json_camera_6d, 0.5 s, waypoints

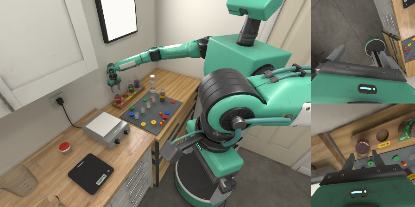R -348 -117 1347, 2 78 63, 64 -50 59, 56. L 104 155 350, 1 77 64, -30 -60 74, 110. Base. Camera 932, -1 -77 -64
{"right": {"position": [-0.348, -0.117, 1.347], "rotation": [-0.770, -0.392, 0.504, 0.638, -0.495, 0.590], "gripper": 0.056}, "left": {"position": [0.104, 0.155, 0.350], "rotation": [-0.953, 0.200, -0.228, -0.303, -0.604, 0.737], "gripper": 0.110}, "base": [0.000, 0.000, 0.000]}

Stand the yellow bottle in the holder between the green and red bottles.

{"right": {"position": [-0.329, -0.155, 1.317], "rotation": [-0.770, -0.392, 0.503, 0.638, -0.496, 0.590], "gripper": 0.056}, "left": {"position": [0.103, 0.156, 0.350], "rotation": [-0.953, 0.200, -0.228, -0.303, -0.603, 0.738], "gripper": 0.110}, "base": [0.000, 0.000, 0.000]}
